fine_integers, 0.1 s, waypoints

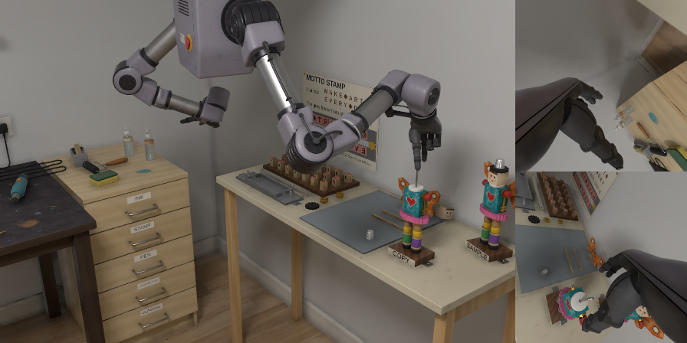R 441 -363 1080, -1 -15 -99, 61 78 -13, 89, tips 15 -3 124, 25 101 125, 5 101 125, -11 40 66, -27 38 60. L 23 483 1012, -69 59 -42, -71 -66 24, 96, tips 15 12 123, 26 -105 124, 5 -106 125, -16 -106 122, -40 -102 103. Base. Camera -436 -1610 1643, 30 88 -37, 94 -33 -3
44116,-36286,108017,10061,29245,-2330,8865,1477,-279,12409,2545,10079,12548,500,10093,12507,-1133,4033,6603,-2708,3779,5978,2255,48288,101187,-21798,11618,15336,9600,1504,1197,12309,2592,-10543,12444,500,-10620,12530,-1612,-10633,12169,-3973,-10203,10318,0,0,0

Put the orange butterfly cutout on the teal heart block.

48602,-31770,110281,11232,29272,-1883,6316,1479,1169,12421,2413,8741,12555,500,8695,12507,-1156,4042,6514,-2709,3778,5987,2341,48375,101218,-21871,11667,15222,9600,1501,1195,12309,2592,-10541,12444,500,-10617,12530,-1611,-10632,12169,-3972,-10201,10319,-4,-14,0
